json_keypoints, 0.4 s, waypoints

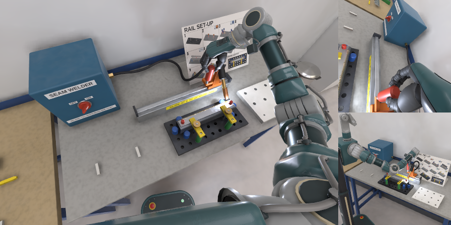R 591 -267 221, 0 -1 -100, 26 96 -1, 22, tips 15 27 125, 24 62 126, 6 66 126, -10 43 56, -22 42 51. Base. Head -9 59. Camera 121 -13 700, 50 -7 -86, -15 -99 0
{"arm": {"points": [591.3, -265.5, 341.2, 585.8, -286.9, 221.4, 596.7, -246.8, 221.0], "thumb": [15.2, 27.4, 124.7], "index": [23.6, 62.3, 125.6], "middle": [6.5, 65.5, 126.1], "ring": [-10.0, 43.3, 55.8], "little": [-21.8, 41.7, 50.7]}, "base": [0.0, 0.0, 0.000], "head": [-0.150, 1.035]}

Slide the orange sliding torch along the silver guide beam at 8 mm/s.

{"arm": {"points": [592.5, -273.8, 342.9, 589.1, -288.3, 223.1, 596.2, -262.9, 222.7], "thumb": [16.5, 44.5, 119.8], "index": [21.2, 49.3, 121.2], "middle": [5.9, 49.9, 119.3], "ring": [-10.0, 42.9, 55.7], "little": [-21.1, 40.9, 51.4]}, "base": [0.0, 0.1, 0.000]}
